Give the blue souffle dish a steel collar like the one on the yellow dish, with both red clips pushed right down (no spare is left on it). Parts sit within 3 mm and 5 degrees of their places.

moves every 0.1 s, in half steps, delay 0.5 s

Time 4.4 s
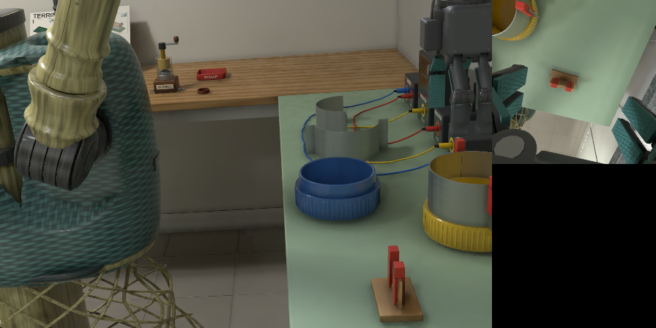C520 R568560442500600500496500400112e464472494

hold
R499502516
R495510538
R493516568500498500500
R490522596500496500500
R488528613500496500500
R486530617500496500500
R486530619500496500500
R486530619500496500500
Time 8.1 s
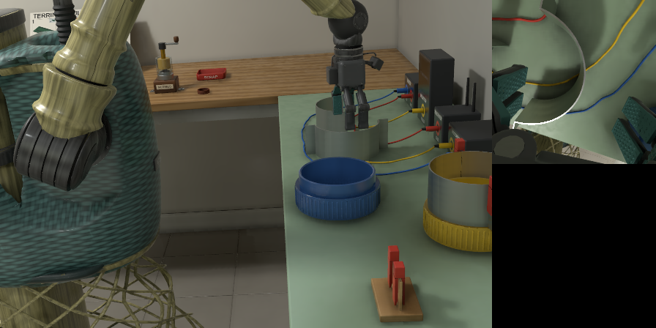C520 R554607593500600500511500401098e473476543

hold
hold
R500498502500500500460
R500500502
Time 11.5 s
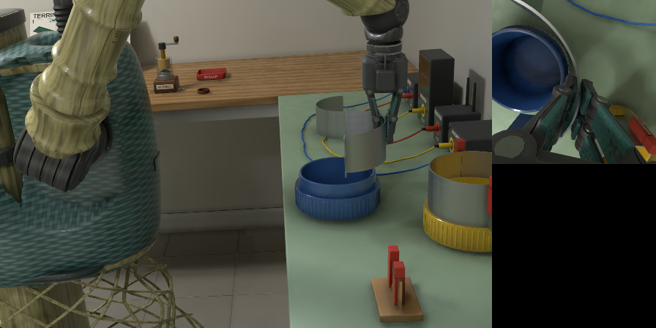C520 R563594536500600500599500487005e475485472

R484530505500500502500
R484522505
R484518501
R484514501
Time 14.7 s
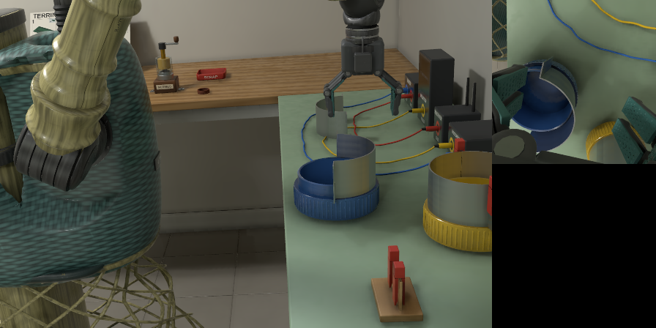C520 R554590559499600499599501487112e476480489

R487516625502498500500e527516591
R487518627e527522591
R487518627502498500500e522522595
R485518625e516524595
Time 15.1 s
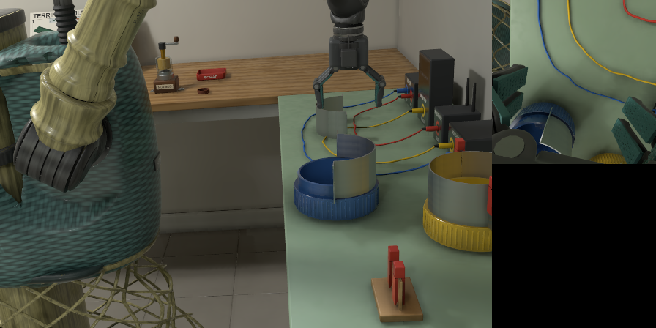C520 R551594590500600499599500489112e482479510

R485524621e516530595
R486534615e515536591
R490538596
R493538568502498500500
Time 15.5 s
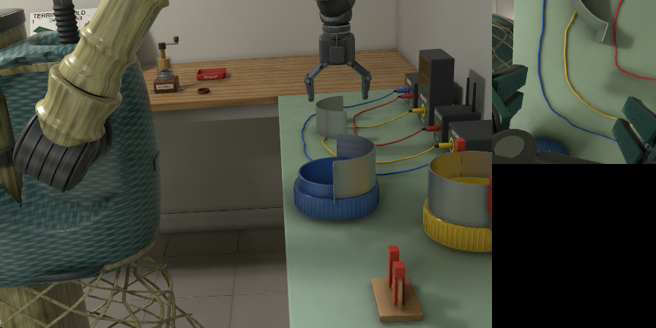C520 R548598618499600500600501490112e487483531

R496528540e521526525
R499514516e518516503
Re506504498
hold
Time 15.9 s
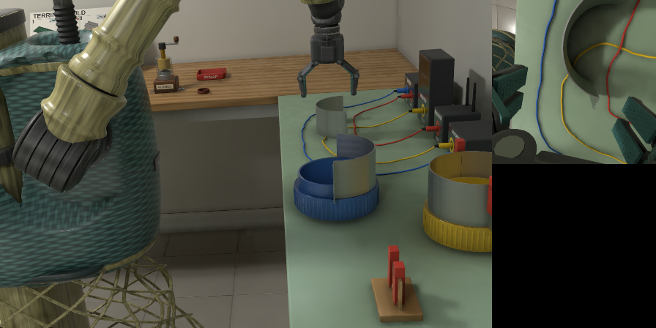C520 R546603640499600499600501490112e490491552

hold
R489524514500498500460e522520499
R477544527500496498460e530532507
R479554525500496498460
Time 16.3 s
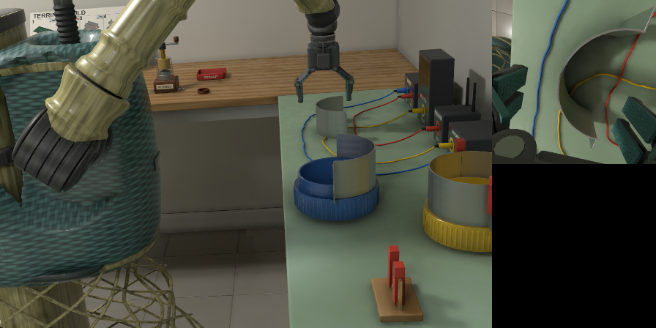C520 R545608648499600500600501491112e493494555

R483548517500498500460
R490528506500500500460e512514508
R498510502500500500460e514510493
R500500500502500500460e508506492
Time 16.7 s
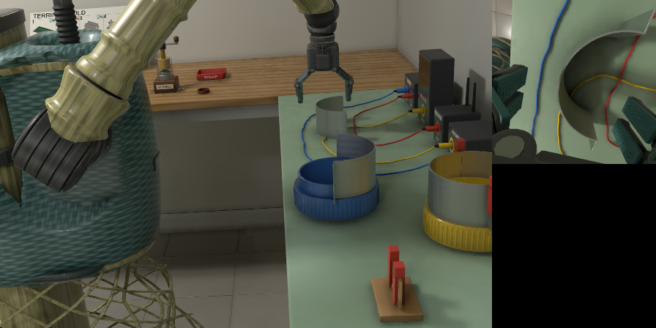C520 R543611650499600500600501492105e497498555

R500498500500500500481e502502496
hold
hold
R500476498
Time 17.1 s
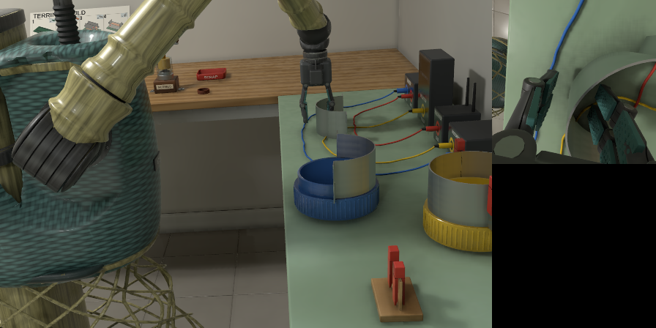C520 R540620653500600500600500493029e499501558

R498450496
R491424484
R483412471
R470422443
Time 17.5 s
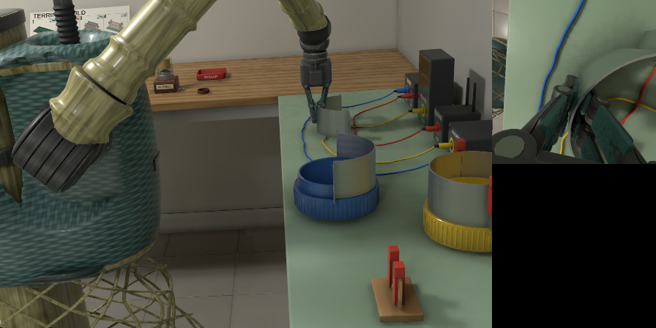C520 R540620653500600500600500493005e500502557

R459444417e467446413
R452466400500502500500e466450403
R452480394
R458486390
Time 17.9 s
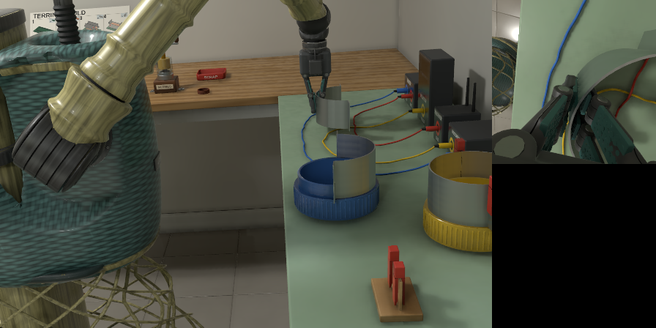C520 R539608651500600500600500493005e495494551

R464486387
R470488385498502502500
R476488383498504502500e466482395
R480486383e464488393
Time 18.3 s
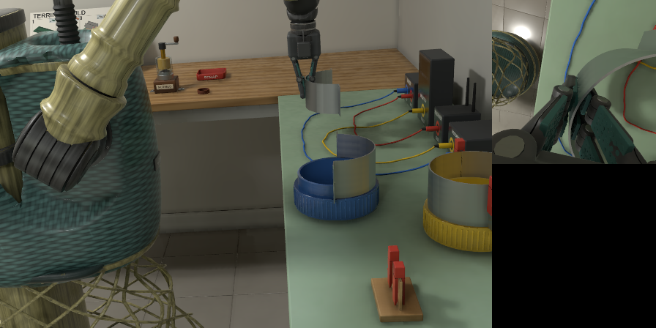C520 R529597629501600501600499492005e486483531

R482486383498502500500e458490394
R480486383498504500500
R480486383
R480486383498502500500
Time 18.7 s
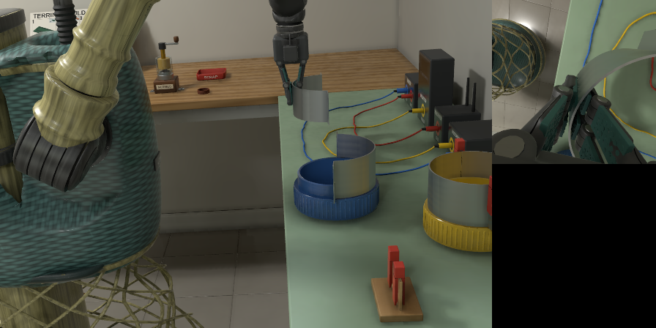C520 R521594604500600501600500491005e477477509

R482488383e444512390
R484488383498502500500e444520390
R486494382498504500500e440524396
R492506390e448530406
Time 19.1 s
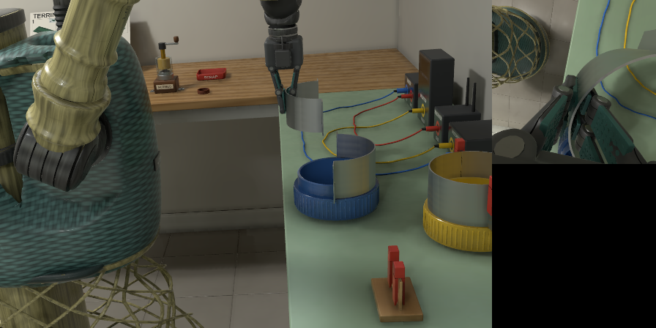C520 R516591579500600501599500489005e466475485

R498520400498502500500e465534419
R505528428e491540432
R508526456e514544445
R507516480e513528469
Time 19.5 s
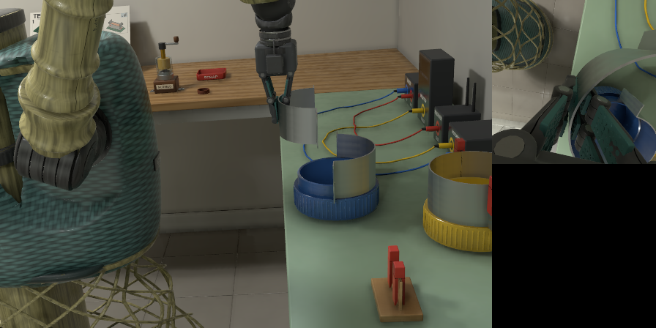C520 R513589556500600501599500488005e453480461

R502504494
hold
hold
R507510514500508500500
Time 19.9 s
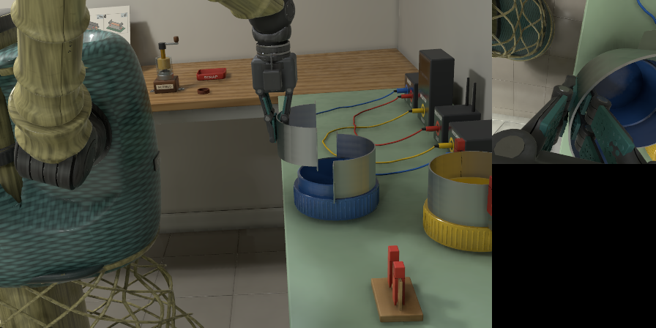C520 R512594536500600501599500486005e450489445

R513520528500516498500
R517530531500518498500
R517534521500514498500
R516534507
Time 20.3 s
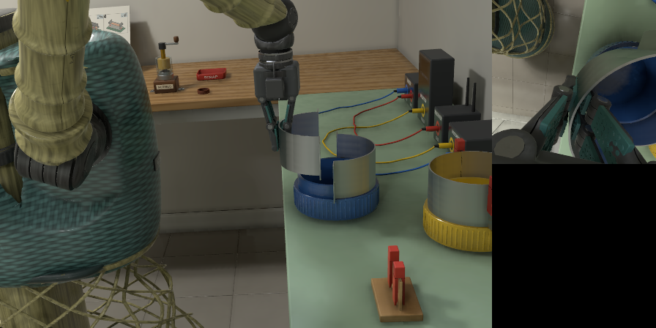C520 R513594535500600500599500486005e450490443

R518530501
R518524499e522510503
R516520497500500498500
R514514497
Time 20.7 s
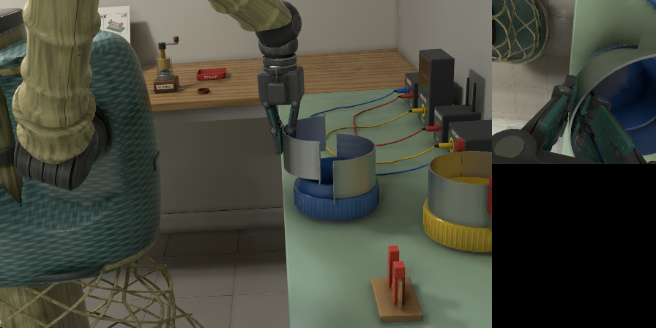C520 R516601541501600500597499475005e457486452

R510506500
hold
R504502502
hold
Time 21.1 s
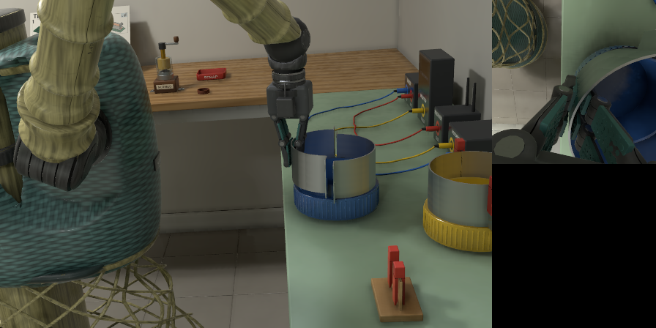C520 R520607540501600500597499474005e462488454

hold
R500498500500500500500
hold
hold
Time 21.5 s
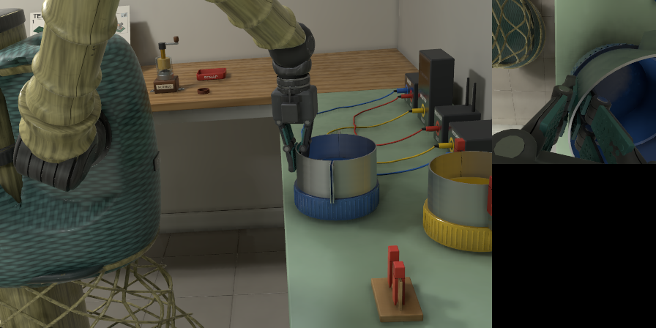C520 R521608540501600500596499474005e463488454

R500500502
R500500502500500500512
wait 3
R500492500500500500516
R502470500
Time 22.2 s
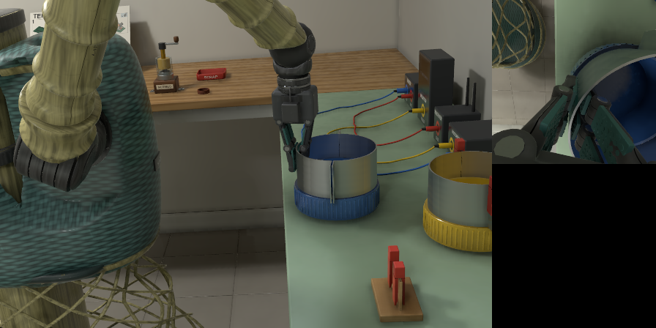C520 R521608540501600500596499473006e463488455

R502442496500498500530
R504416488e457498472
R511418464500498502500e454508456
R523454421500496502500e459530433
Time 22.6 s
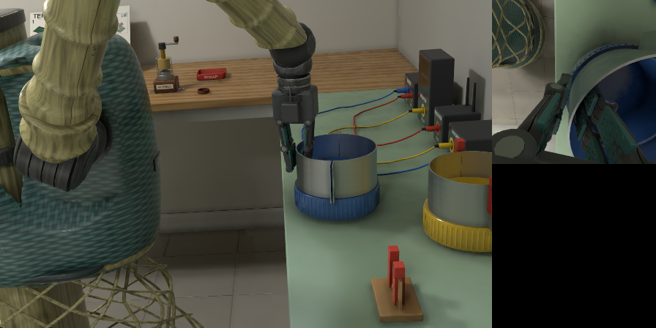C520 R521608540501600500596499473021e463488454

R532490389500494502500e465548419
R533508377498494502500e467556417
R533512377498494500500e469558423
R533512379498492500500e467558429
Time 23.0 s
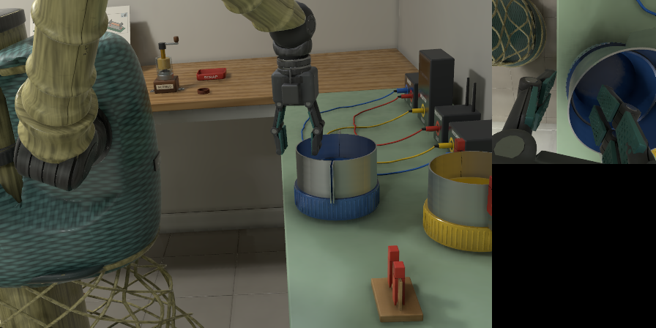C520 R522593538501600500597499474059e454488448

R533512377498492500500e468558437
R535514377498494500500e470556443
R533512377498494500500e472554449
R533512377496492500500e474554453
